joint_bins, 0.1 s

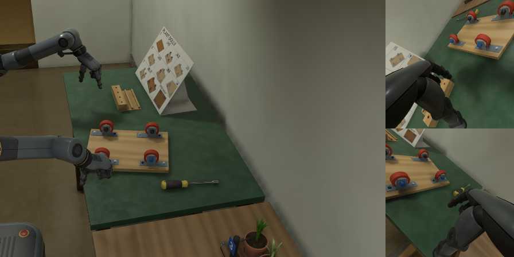R joints 55 100 -81 129 65 -25 39, 507 -274 945, -5 12 -99, 93 37 0, 61, tips 16 -6 123, 28 99 125, 6 44 74, -13 40 67. L joints -3 41 13 120 58 -82 -18, 492 378 944, 0 1 -100, -87 49 0, 61, tips 16 6 124, 28 -99 125, 6 -44 75, -13 -40 66. Torso joints 683. Base. Camera 513 -1474 2022, 21 79 -58, 98 -19 9

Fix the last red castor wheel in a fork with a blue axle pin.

129 135 127 125 150 132 94 162 128 128 128 128 128 128 128 128 128 128 128 128 128 128 128 128 128 128 128 162 128 128 128 128 128 128 128 128 128 128 128 128 128 128 128 128
